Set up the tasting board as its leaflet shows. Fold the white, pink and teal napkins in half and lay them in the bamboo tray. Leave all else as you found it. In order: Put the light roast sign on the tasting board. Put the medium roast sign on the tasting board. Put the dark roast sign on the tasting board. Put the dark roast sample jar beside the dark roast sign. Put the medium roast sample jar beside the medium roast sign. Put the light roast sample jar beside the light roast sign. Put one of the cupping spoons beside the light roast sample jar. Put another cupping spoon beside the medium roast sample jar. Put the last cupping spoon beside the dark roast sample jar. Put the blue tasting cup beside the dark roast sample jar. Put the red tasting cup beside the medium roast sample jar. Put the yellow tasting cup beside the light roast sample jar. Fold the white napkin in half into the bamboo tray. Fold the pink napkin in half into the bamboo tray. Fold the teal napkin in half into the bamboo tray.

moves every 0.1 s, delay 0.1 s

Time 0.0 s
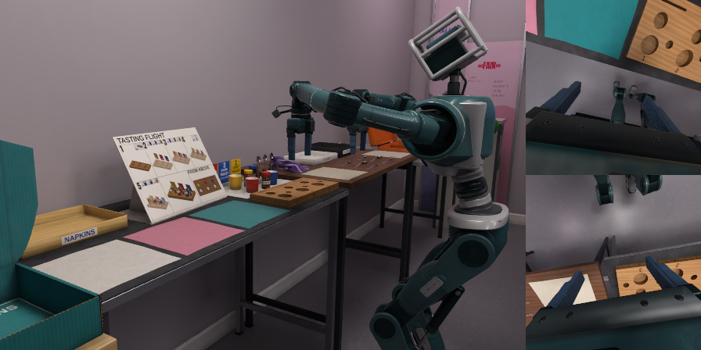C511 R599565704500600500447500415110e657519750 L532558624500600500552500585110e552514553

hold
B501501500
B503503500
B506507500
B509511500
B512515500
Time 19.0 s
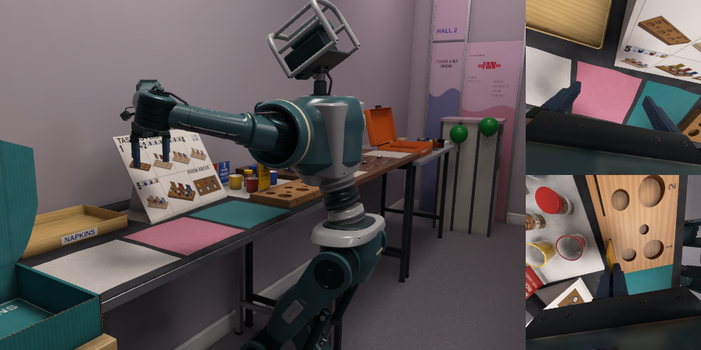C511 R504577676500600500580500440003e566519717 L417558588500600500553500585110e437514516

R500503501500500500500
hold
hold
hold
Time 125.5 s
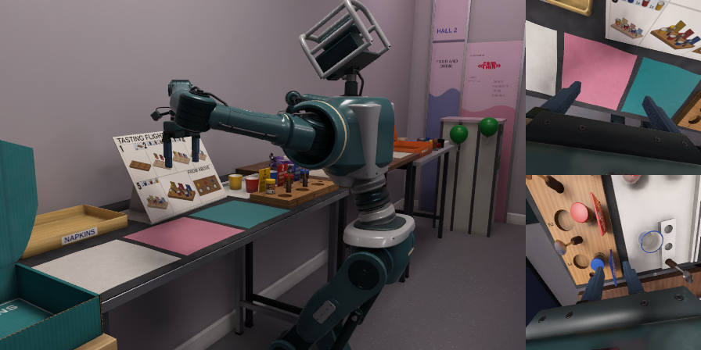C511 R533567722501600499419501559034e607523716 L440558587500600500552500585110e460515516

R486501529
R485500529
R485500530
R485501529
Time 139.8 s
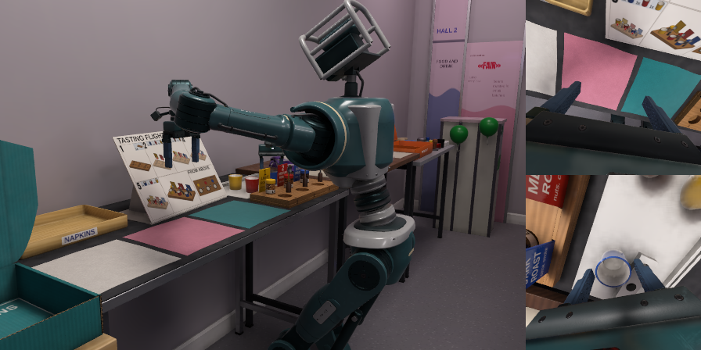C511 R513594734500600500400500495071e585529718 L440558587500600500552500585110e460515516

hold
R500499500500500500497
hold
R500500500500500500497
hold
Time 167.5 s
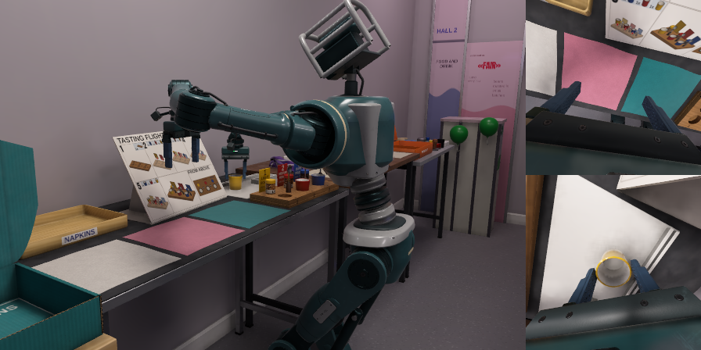C511 R475594711500600500400500496061e549529706 L440558587500600500552500585110e460515516

hold
R500500500500500500497
hold
R500500500500500500497
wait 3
R500497500
R500493500500500500497
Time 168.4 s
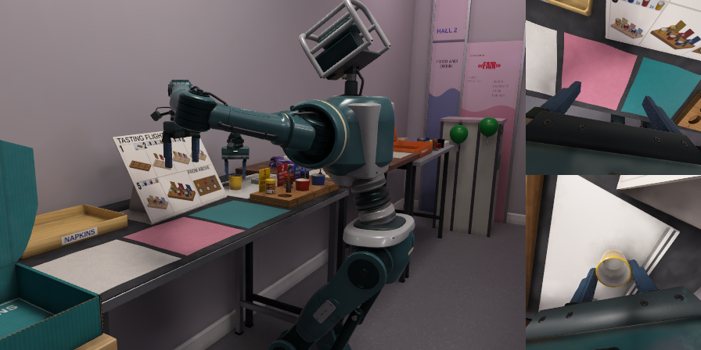C511 R475594711500600500400500496057e549529706 L440558587500600500552500585110e460515516

R500487500
R500482500
R500475500
R500471500
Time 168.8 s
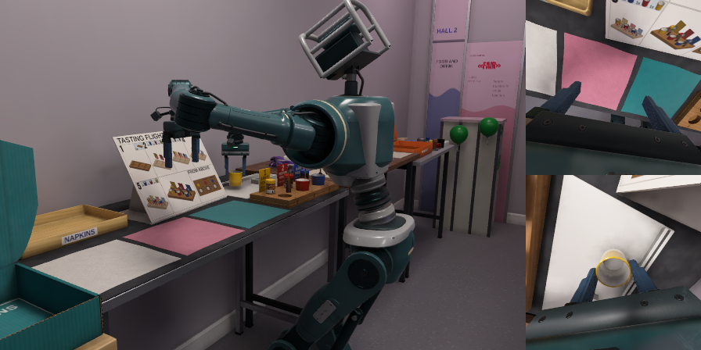C511 R475589711500600500400500496057e550527706 L440558587500600500552500585110e460515516

R500468500
R500467500
R500468500
R500468500
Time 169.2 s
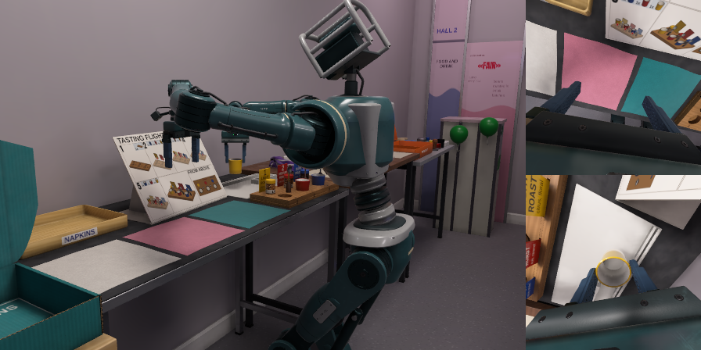C511 R475575711500600500400500496057e550521706 L440558587500600500552500585110e460515516

R502470498
R504473495
R510482489
R516491483
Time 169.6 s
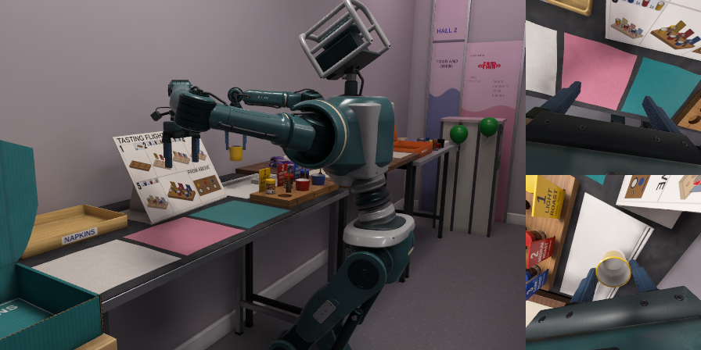C511 R476562710500600500400500496057e551515705 L440558587500600500552500585110e460515516

R520497479
R522499477
R522500476500499499500
R522500475
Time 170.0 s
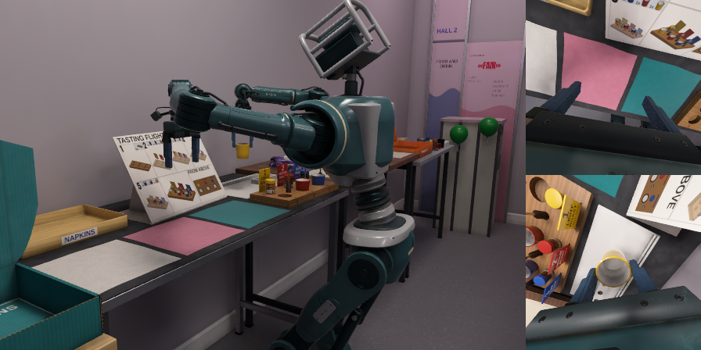C511 R484560701499600500400499496057e558513709 L440558587500600500552500585110e460515516

R522500475e515495505
R522500476
R522500477
R522500476
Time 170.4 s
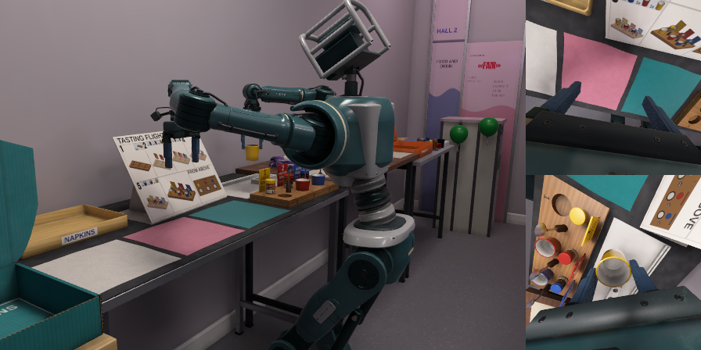C511 R493560690500600500400500495057e565512711 L440558587500600500552500585110e460515516

R522500476
R522499476
R522499476
R521500476
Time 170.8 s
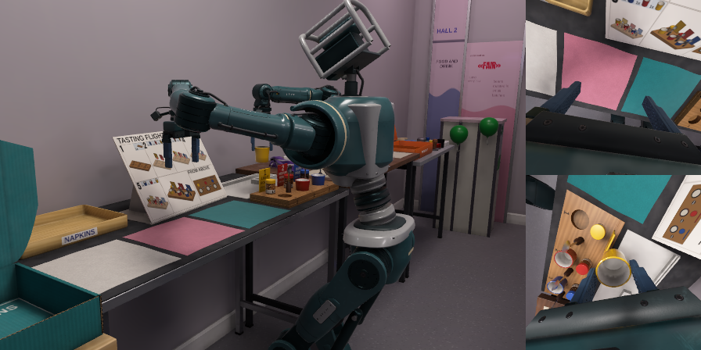C511 R503560679500600500400500495057e570512713 L440558587500600500552500585110e460515516

R522500476
R522500477e505495500
R522500477e504493499
R521500477
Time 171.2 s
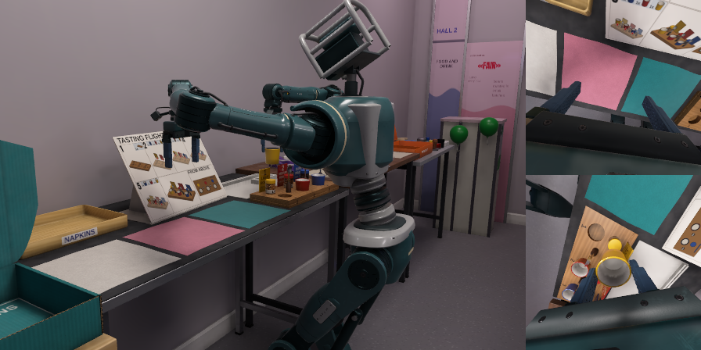C511 R512560669500600500400500495057e572510713 L440558587500600500552500585110e460515516

R520502478
R518506480
R513514486
R506522493
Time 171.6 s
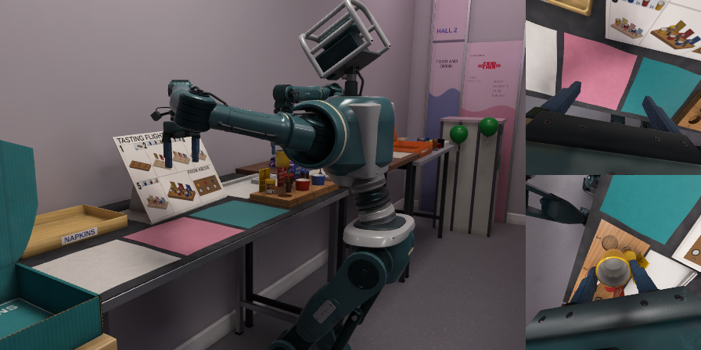C511 R521561659500600500400500495057e573509713 L440558587500600500552500585110e460515516

R502529498
R501532499e496512502
R500531500e496511501
R500529500
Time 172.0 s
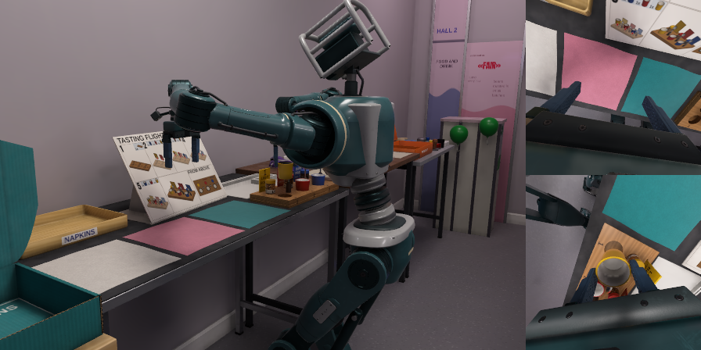C511 R522573657500600500400500495057e571514714 L440558587500600500552500585110e460514516

R500525500
R500520500
R500513500
R500508500
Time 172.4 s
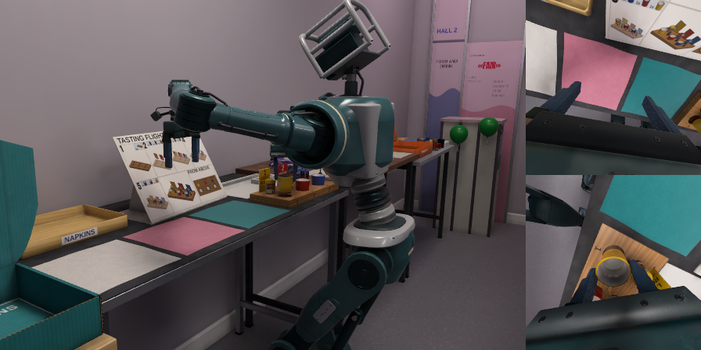C511 R522584657500600500400500495057e570519714 L440558587500600500552500585110e460515516

hold
hold
hold
R500500499
R500501498
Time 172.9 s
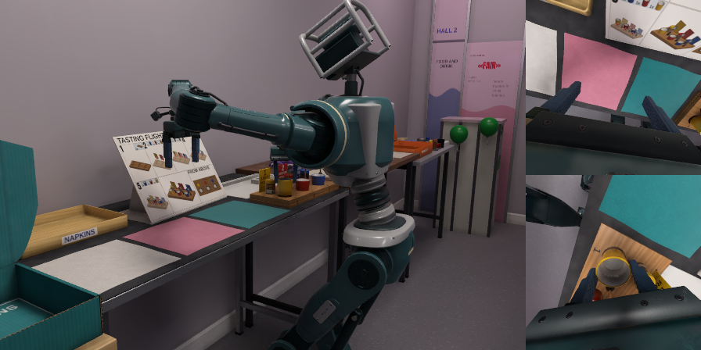C511 R522586657500600500400500495057e569520714 L440558587500600500552500585110e460515516

R500502498
R499503499
R499504500
R500504500
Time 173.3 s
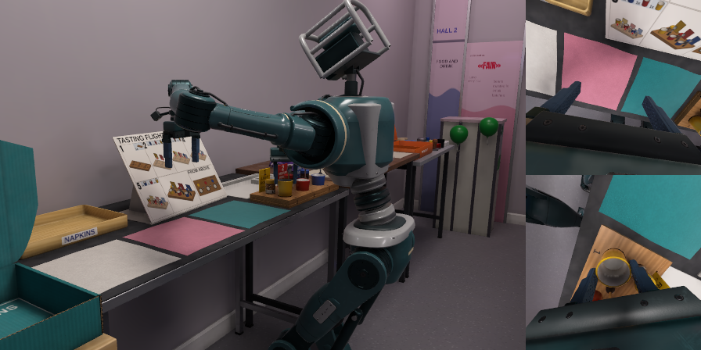C511 R522587656500600500400500495057e568521714 L440558587500600500552500585110e460515516

R500504500
R500503500
hold
hold
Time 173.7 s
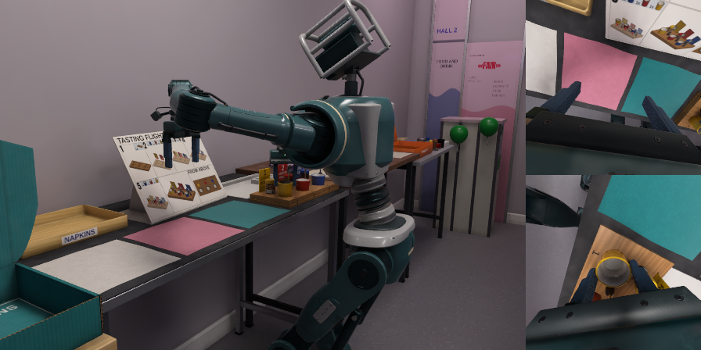C511 R522589656500600500400500495057e568522714 L440558587500600500552500585110e460515516

hold
R500501500
R500502500
R500503500
R500504500
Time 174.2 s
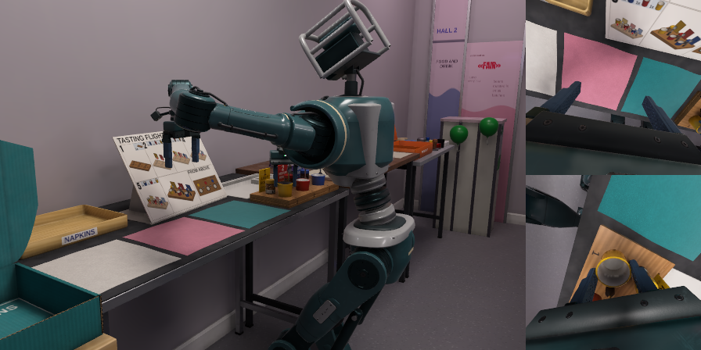C511 R522590656500600500400500495057e568522714 L440558587500600500552500585110e460515516

R500505500
R500505500
R500504500
R500503500
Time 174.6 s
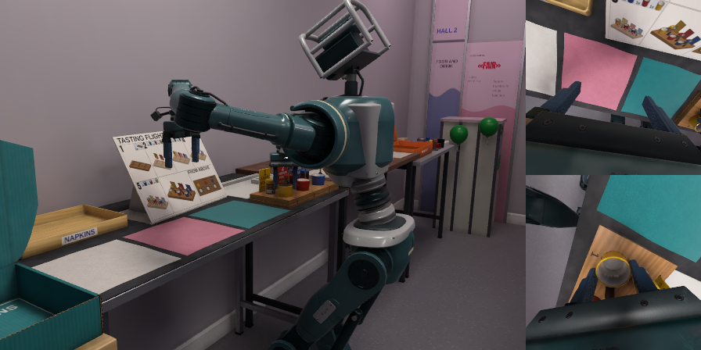C511 R522592656500600500400500495057e568523714 L440558587500600500552500585110e460515516

hold
hold
R500502500500500500510
hold
hold
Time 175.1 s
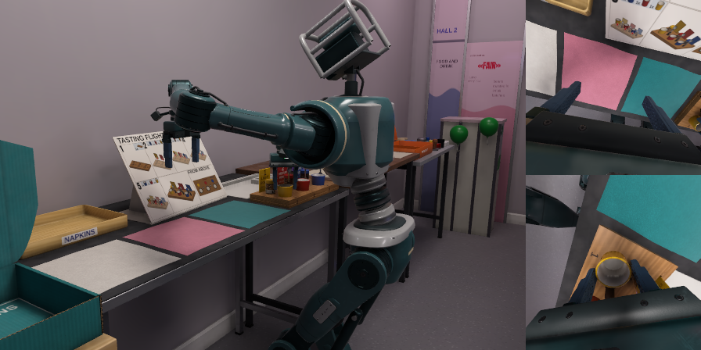C511 R522593656500600500400500495065e568523714 L440558587500600500552500585110e460515516

hold
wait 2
R500499500 L500500500500498500500
R500497500 L500500499500496500500
R500495500 L501501499500493500500
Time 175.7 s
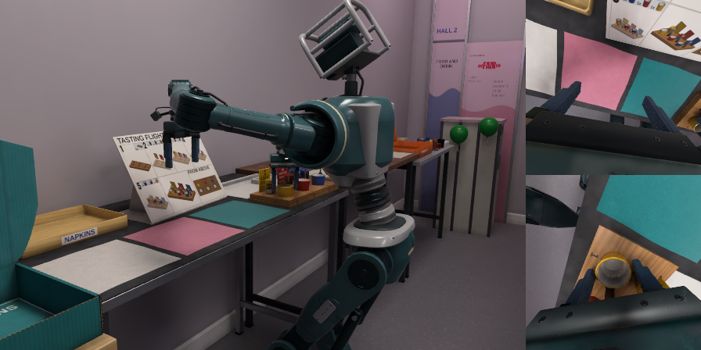C511 R522592656500600500400500495067e568523714 L440558587500600500551500586110e460515516

R500493500 L502501498500490500497
R500491500 L502501498500486500500
R500489499 L502501497500483500497
R500488500 L502502497500481500500
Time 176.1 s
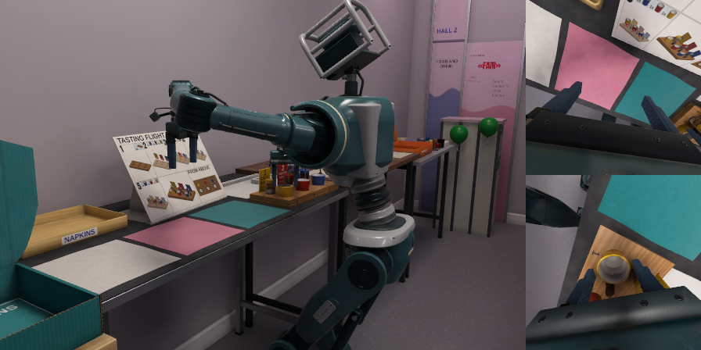C511 R522589656500600500400500495067e568522714 L440559587500600500535500594105e460515515

R501488500 L502502497500481500500
R500488500e501492499 L502502498500482500500
R500488500e501489498 L502501498500481500496
R500488500e501491498 L502501497500481500500
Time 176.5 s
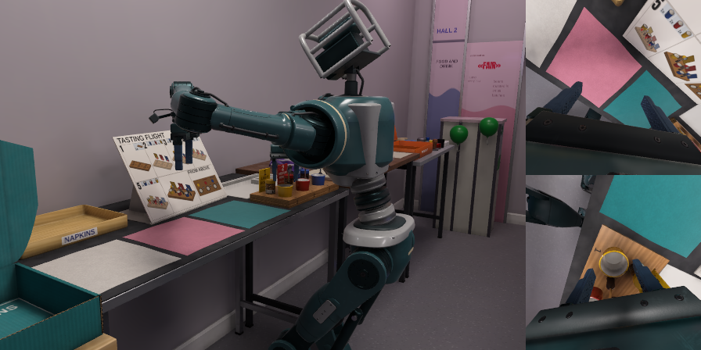C511 R522583656500600500400500495067e569519714 L441560585500600500507500600101e461515514

R500488500e501496499 L503502497500482500500
R500487500e501496499 L502502497500482500500
R500488500e501495499 L502502497500481500496
R500488500e501493498 L502501497500481499500
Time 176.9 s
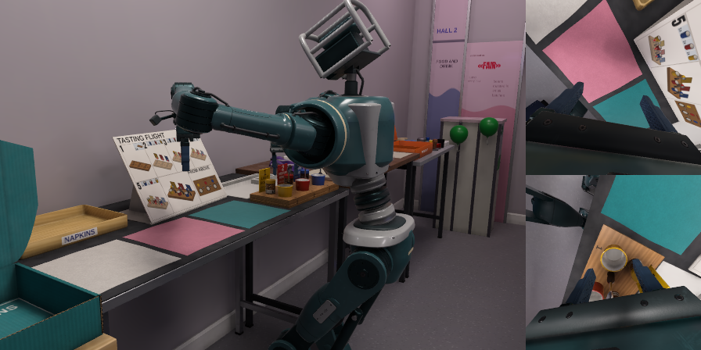C511 R522578656500600500400500495067e570516714 L442560584500600500478500598097e461515513

R500488500 L502501498500482499500
R500488500 L502501498500482500500
R500488501 L503502497500482500497
R500488500 L503502497500481500500
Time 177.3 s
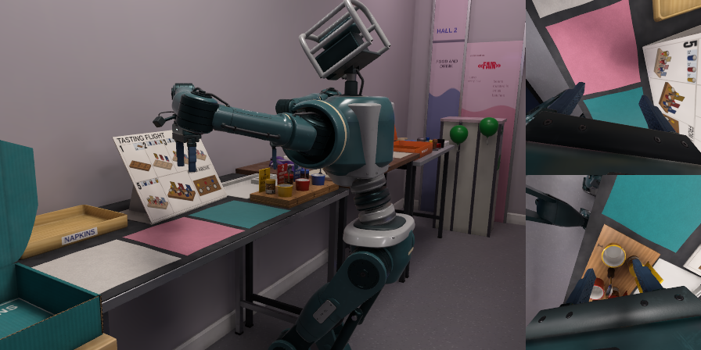C511 R522573656500600500400500495067e571513713 L443561583500600500452500588094e462515511

R500489499 L502502497500481500500e503496496
R499489499 L502502497500482500500
R498490498 L502501498500482500496
R497493497 L502501498500482500500
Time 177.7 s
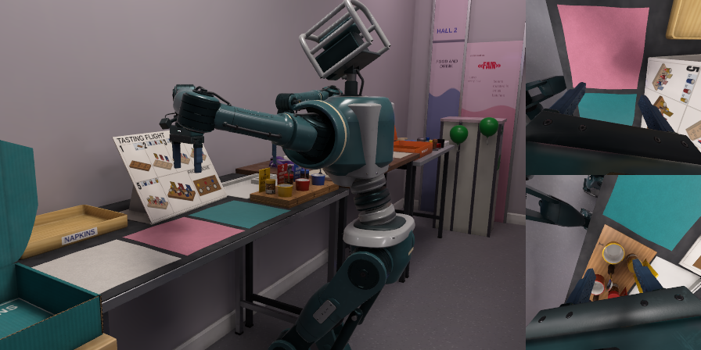C511 R522568656500600500400500495067e571511713 L444562582500600500429500570090e463514510

R496495496500501500500 L502502497500481500500
R496496494500503500500 L503502497500482500500
R495497493500504500497 L503501497500482500496
R494498492500504500500 L502501497500482500500
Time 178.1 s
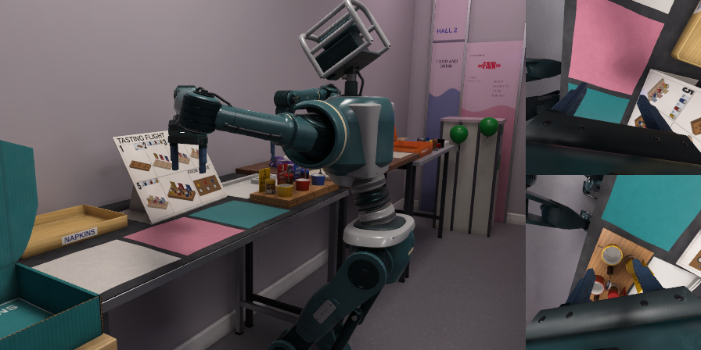C511 R520566654500600500400500498067e569510712 L445562581500600500412500548086e463515508

R493500491500504500500 L502502497500481500500
R492501491500504500500 L502502498500481500500
R492501491500504500500 L502502498500482500496
R493501491500504500500 L502501497500482500500
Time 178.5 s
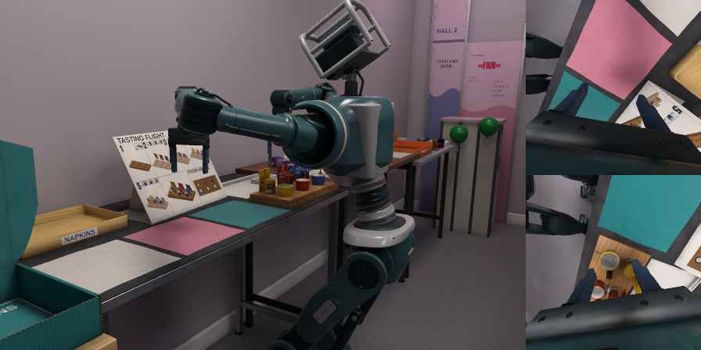C511 R517565650500600500400500504064e564508710 L446563579500600500402500520082e464515507

R493501490500503500500 L502501497500482500500
R492501490500503500500 L502501497500482500500
R492501491500504500497 L502502498500482500497e502497498
R493501491500504500500 L502502498500481500500
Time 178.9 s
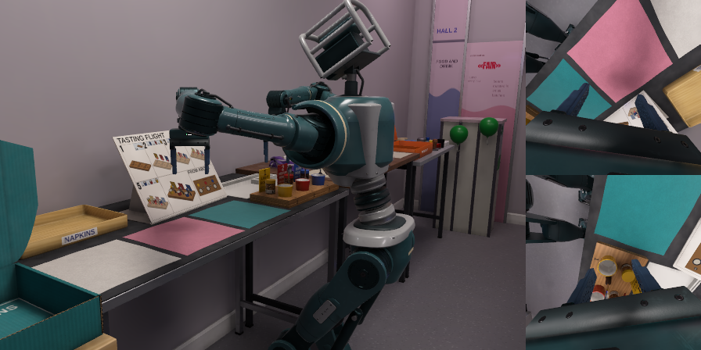C511 R513566646500600500400500509064e558508707 L447564578500600500400500492079e465516506

R493501490500504500500e489496492 L502501497500481500500
R493501490500504500500e490495492 L502502497500482499500
R493501490500504500500 L502502497500482500496
R492501491500504500500 L503502497500482500500
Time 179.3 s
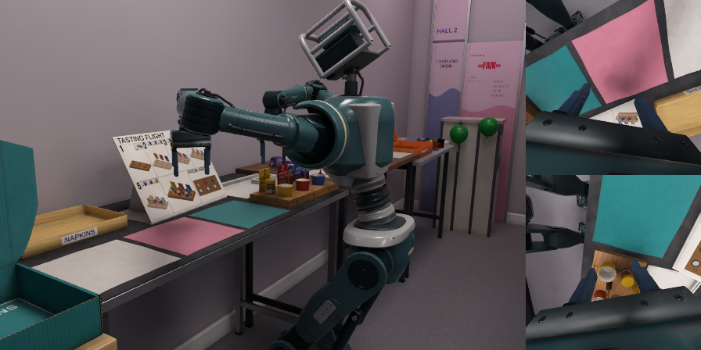C511 R511566642500600500401500515061e553506703 L448564577500600500405500468079e466515505

R493501491500504500500 L502501497500482500500
R493501490500504500500 L502501497500481500500
R492501490500504500497 L502501498500481500496
R492502491500504501497 L502502498500482500500
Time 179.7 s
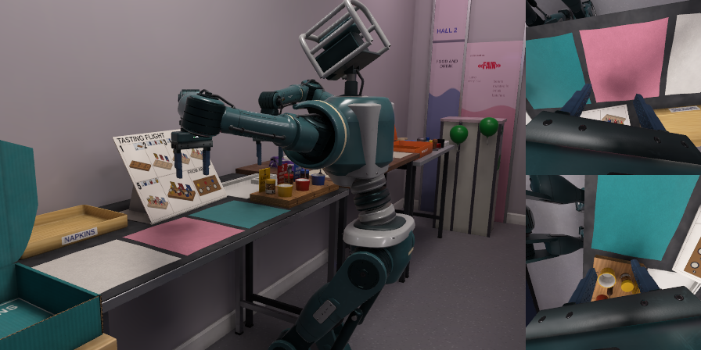C511 R507567637501600500402501522061e548505700 L449565576500600500420500439071e466516503

R493501491500504501500 L502502497500482500500
R493501490500503500500 L502502497500482500500
R492501490500503500500 L502501497500481500497
R492501490500504500500 L502502497500481500500e503497497
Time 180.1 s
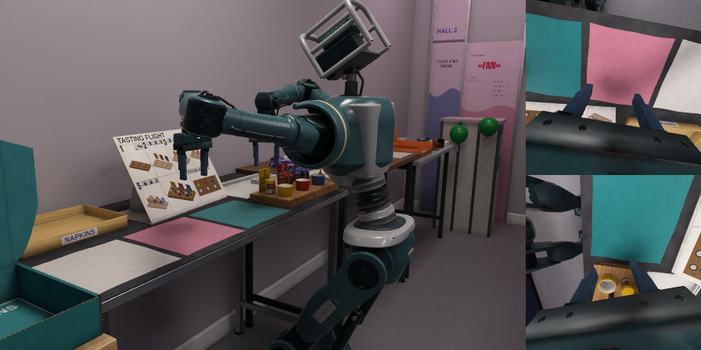C511 R504567633500600500404500527058e544505696 L450566575500600500440500420068e467517502

R493501490500504500500 L503502497500482500500
R493501491500504500500 L503501498500482500500
R492501491500504500497 L502501498500481500496
R492501490500504500500 L502502497500481500500
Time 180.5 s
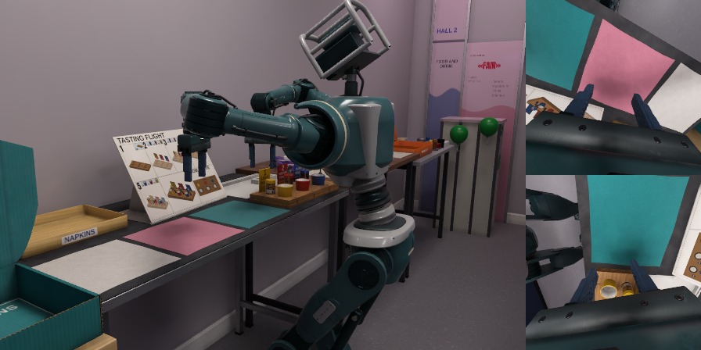C511 R500568629501600500406500533058e540505693 L451566573500600500465500406064e468516500

R493501490500504500500 L502502497500482499500
R493501490500504500500 L502502497500482499500
R492501491500504501500 L502501497500482500496
R493501491500504501500 L502501497500482500500
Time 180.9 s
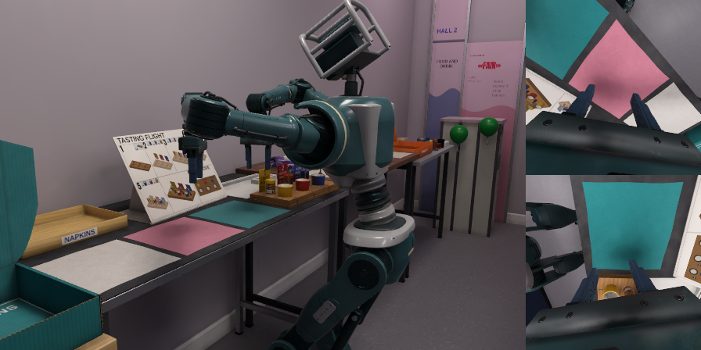C511 R497568625501600500408500539055e536505688 L452567572500600500493500400060e469517499

R493501490500504500500 L503501498500481500500
R492501490500504500500e493497490 L503502498500481500500
R492501491500503500497e494497490 L502502497500482500497
R493501491500503500500 L502502497500482500500
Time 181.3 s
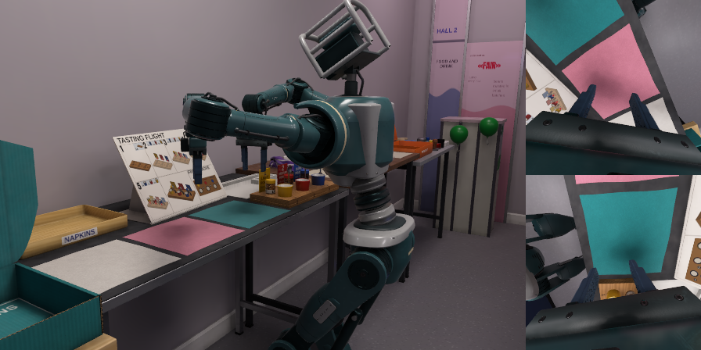C511 R493569621500600500410500544055e533504684 L453568571500600500522500402057e469517498

R493501490500504500500 L502502497500481500500
R493501490500504500500 L502501498500482500500
R492501490499504500500 L502501498500482500496
R492501490499504500500 L502502497500481500500e503497497
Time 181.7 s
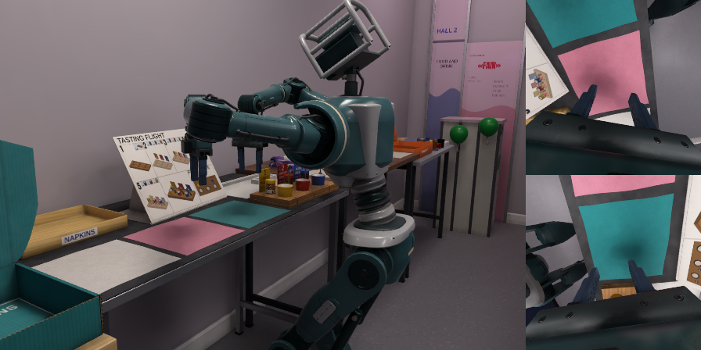C511 R490569616501600500413500549052e530504680 L454569570499600500548501412053e470518497

R493501490500504501500 L502502497500481500500
R493501491500504501500 L502501497500482500500
R493501491500504500500 L503502497500482499497
R494501493500503500500 L502501498500485500500
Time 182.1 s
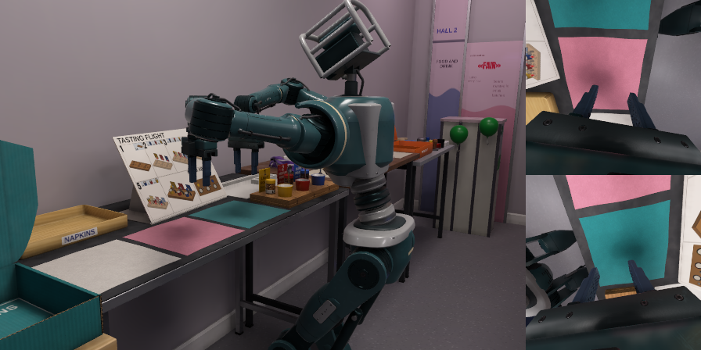C511 R487569612500600500416500554052e527505675 L455569569499600500571501429050e471518495

R495501494500502500497 L501501498500488500500
R496500496500502500497 L501500499500492500500
L501501499500495500500
R499500499
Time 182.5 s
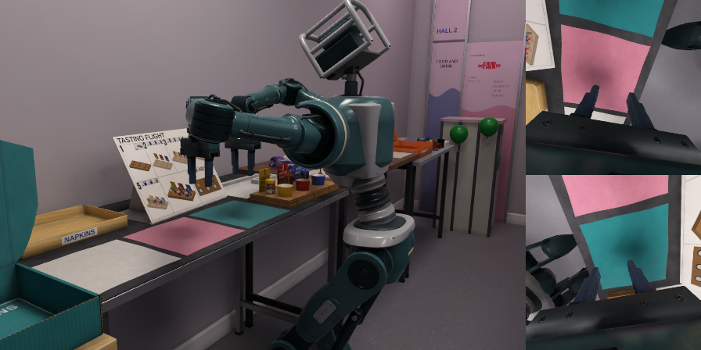C511 R485570610500600500418500557049e525505672 L455570568499600500581501442050e472519495

L500500500
hold
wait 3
B500501500
B500503500
